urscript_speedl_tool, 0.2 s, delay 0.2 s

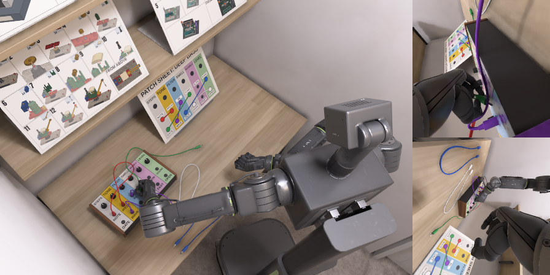R 204 1207 621, -58 36 73, -79 -3 -62, 12, tips 14 22 90, 14 57 92, 6 37 62, -9 33 56, -18 33 50. L -215 1318 528, -80 49 34, -35 6 -93, 0, tips 3 -32 88, 16 -44 91, 5 -38 53, -8 -36 47, -19 -36 42. Base. Camera 2187, 5 86 51, 100 -6 0

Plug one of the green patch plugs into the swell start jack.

speedl(in_tool([0.000, 0.000, 0.000, 0.00, 0.00, 0.00]), a=5) # right
rq_move(216) # right
set_thumb([0.000, 0.000, 0.000]) # right
set_index([0.000, 0.000, 0.000]) # right
set_middle([0.000, 0.000, 0.000]) # right
set_ring([0.000, 0.000, 0.000]) # right
set_little([0.000, 0.000, 0.000]) # right
speedl(in_tool([0.000, 0.000, 0.000, 0.00, 0.00, 0.00]), a=5) # left
rq_move(255) # left
set_thumb([-0.008, 0.015, 0.024]) # left
set_index([-0.006, -0.010, 0.025]) # left
set_middle([0.000, 0.000, -0.005]) # left
set_ring([0.000, 0.000, 0.000]) # left
set_little([0.000, 0.000, 0.000]) # left
set_base([0.000, 0.000, 0.00])
